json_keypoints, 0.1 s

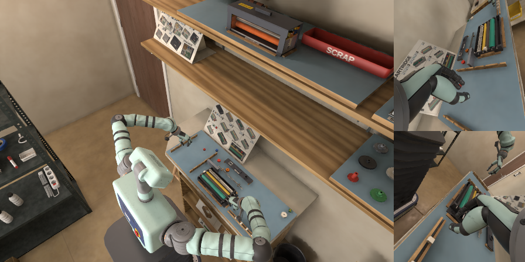R 421 -188 89, 1 1 -100, 1 100 1, 9, tips 13 24 104, 13 54 105, 5 37 62. L 465 301 151, 0 -1 -100, -71 71 -1, 18, tips 13 -24 105, 18 -55 105, 3 -54 105. Base. Camera -93 -564 1418, 40 53 -74, 78 -63 -3
{"right": {"points": [419.6, -189.6, 209.2, 420.5, -202.5, 89.1, 420.7, -173.6, 89.4], "thumb": [12.9, 24.2, 104.5], "index": [13.1, 54.4, 105.3], "middle": [5.3, 37.1, 61.7]}, "left": {"points": [465.0, 301.7, 271.0, 451.9, 314.4, 150.9, 478.7, 287.4, 151.1], "thumb": [12.8, -23.7, 104.7], "index": [17.9, -54.6, 104.9], "middle": [3.0, -54.1, 105.1]}, "base": [0.0, 0.0, 0.000]}

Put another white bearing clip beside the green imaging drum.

{"right": {"points": [414.5, -221.8, 192.0, 415.4, -236.8, 72.0, 415.4, -207.7, 71.9], "thumb": [13.3, 23.3, 104.5], "index": [12.7, 54.7, 104.8], "middle": [5.2, 37.4, 61.3]}, "left": {"points": [465.2, 301.6, 270.8, 452.1, 314.2, 150.7, 478.8, 287.4, 150.9], "thumb": [12.7, -23.1, 104.5], "middle": [3.0, -54.6, 104.3]}, "base": [0.0, -0.1, 0.000]}
